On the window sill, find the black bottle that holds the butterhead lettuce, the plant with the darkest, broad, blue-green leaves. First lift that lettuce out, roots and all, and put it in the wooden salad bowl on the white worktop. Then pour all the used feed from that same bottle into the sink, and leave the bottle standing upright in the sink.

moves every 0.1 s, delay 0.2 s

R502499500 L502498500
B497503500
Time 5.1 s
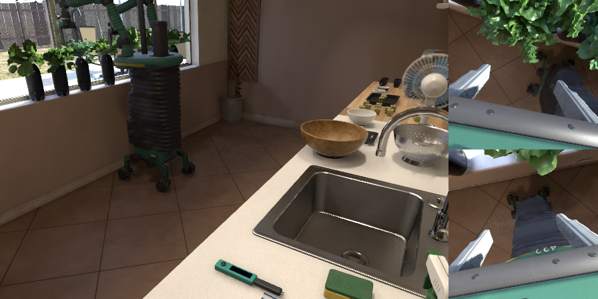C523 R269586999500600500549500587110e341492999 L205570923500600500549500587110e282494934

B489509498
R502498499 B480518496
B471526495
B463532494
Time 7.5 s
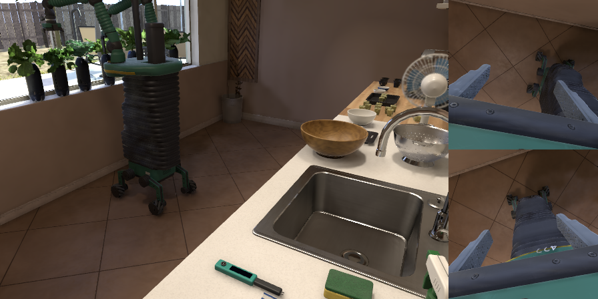C523 R281586919500600500558500581110e355492933 L209570848500600500558500582110e288494853

B478564485
B479564485
B480563486
B480561486
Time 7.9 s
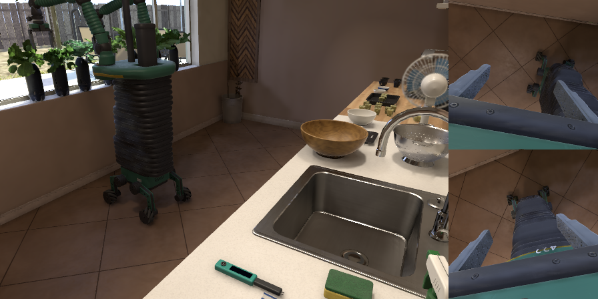C523 R274586893500600500562500579110e348492904 L198570826500600500562500579110e278494828

B481557487
B482552488
B484547489
B486541490
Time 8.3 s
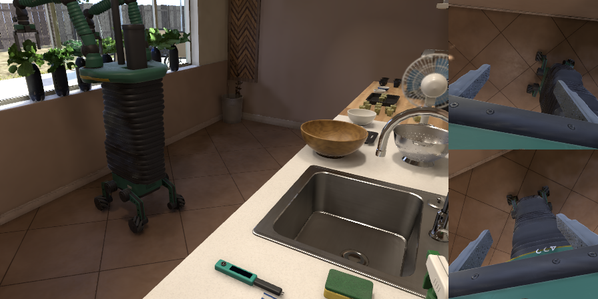C523 R265586869500600500565500576110e340492877 L187571805500600500565500576110e266494804

B488534492
B491527494
B494520496
B496512498
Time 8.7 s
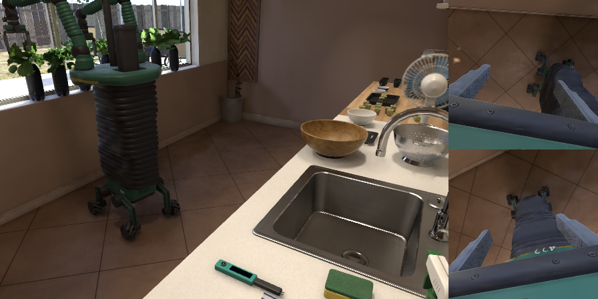C523 R260586854500600500567500574110e335492858 L180571792500600500567500574110e259494787

hold
hold
B500500500
R502501501 L502501501
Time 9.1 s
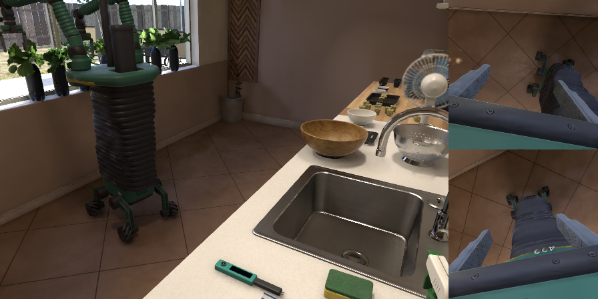C523 R258586850500600500568500574110e333492852 L178571789500600500567500574110e256494782

R500507498e497509500 L500508497e497509500
R499515496e498518500 L499515496e498518500
R500521498e499522500 L500521498e498523500
R501525500e498522500 L501525499e499522500
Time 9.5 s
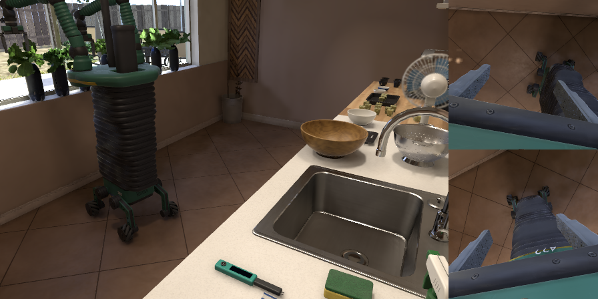C523 R259589851500600500568500574110e332493852 L178573789500600500567500574110e256495782

R502525500e498521500 L502524500e499521500
R502521501e499521500 L503520501e499521500
R502519501e500521500 L502519501e499521500
R502518500e500521500 L502518500e499521500
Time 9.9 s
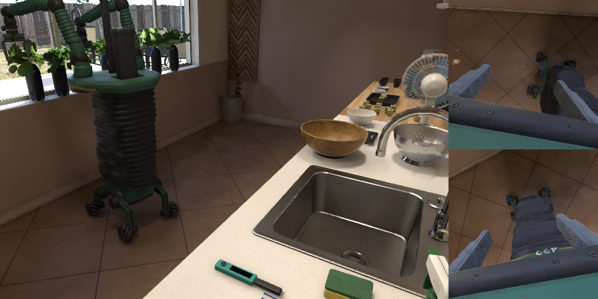C523 R258600850500600500568500574110e332503852 L178584789500600500567500574110e255505782

R502519499e500521500 L502518500e499521500
R501519500e499521500 L501519500e499521500
R501519500e499521500 L501519500e499521500
R502517500e500521500 L502516500e500521500
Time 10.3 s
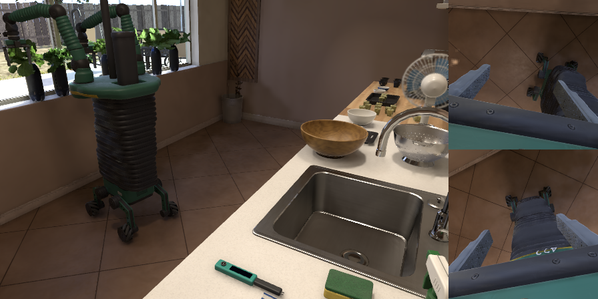C523 R258609851500600500568500574110e332512852 L178593789500600500567500574110e256514782

R502511500e502519500 L502510500e500519500
L502503500
R502500500
hold
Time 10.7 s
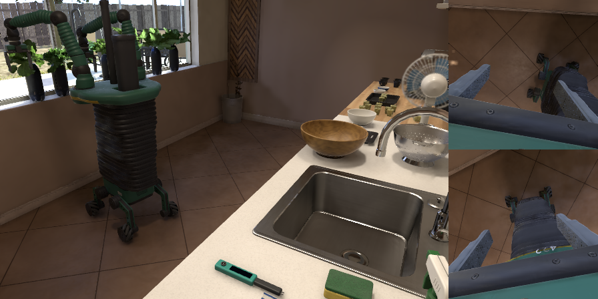C523 R258615851500600500568500574110e332520852 L178599789500600500567500574110e256523782

hold
hold
R492504505500500503500 L503498503501497498500
R482510510500500507500 L505497506502494495497
